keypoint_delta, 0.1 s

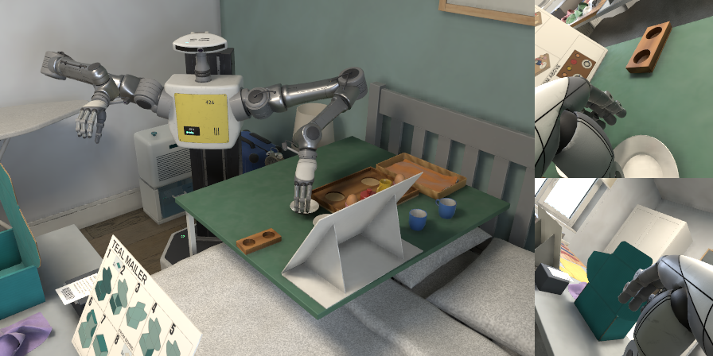R -615 716 1677, -6 81 -58, -10 -58 -81, 69, tips 12 8 134, 25 94 136, 7 93 135, -11 94 131. L 106 929 1584, 0 100 -2, 14 2 99, 97, tips 9 5 134, 25 -108 136, 6 -108 135, -11 -108 131. Base. Camera 978, -1 47 88, 100 1 0

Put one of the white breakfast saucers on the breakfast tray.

R500500500500500500500500500t500500500i500500500m500500500r500500500 L503501507498501505504499491t499509497i500491497m500491498r500490497 B500500500
